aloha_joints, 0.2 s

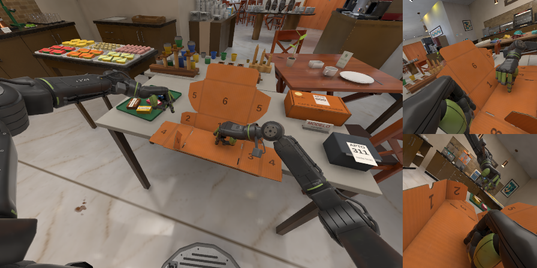R joints 40 25 -37 91 81 -57 -41, 524 -17 813, 15 42 -90, 29 85 44, 0, tips 21 44 80, 17 48 125, 6 43 74, -10 40 66, -23 39 59. L joints 105 42 -126 64 -1 54 114, 584 182 923, -11 -51 -85, -57 74 -36, 0, tips 21 -44 81, 17 -48 125, 6 -44 74, -10 -40 66, -22 -38 60. Torso joints 312. Base. Head 6 45. Camera 101 9 1284, 70 7 -71, 10 -99 0
[1.838, 0.736, -2.191, 1.119, -0.009, 0.951, 1.984, 0.00, 0.021, -0.044, 0.081, 0.017, -0.048, 0.125, 0.006, -0.044, 0.074, -0.010, -0.040, 0.066, -0.022, -0.038, 0.060, 0.706, 0.442, -0.643, 1.584, 1.417, -1.000, -0.711, 0.00, 0.021, 0.044, 0.080, 0.017, 0.048, 0.125, 0.006, 0.043, 0.074, -0.010, 0.040, 0.066, -0.023, 0.039, 0.059, 0.312, 0.000, 0.000, 0.000, 0.103, 0.786]

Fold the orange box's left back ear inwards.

[1.787, 0.630, -2.183, 0.915, -0.081, 0.970, 2.147, 0.00, 0.021, -0.044, 0.081, 0.017, -0.048, 0.124, 0.006, -0.044, 0.074, -0.010, -0.041, 0.066, -0.021, -0.039, 0.060, 0.700, 0.438, -0.652, 1.570, 1.410, -1.000, -0.719, 0.00, 0.021, 0.044, 0.080, 0.017, 0.045, 0.124, 0.006, 0.043, 0.074, -0.010, 0.040, 0.066, -0.023, 0.039, 0.059, 0.312, 0.000, 0.000, 0.000, 0.101, 0.785]
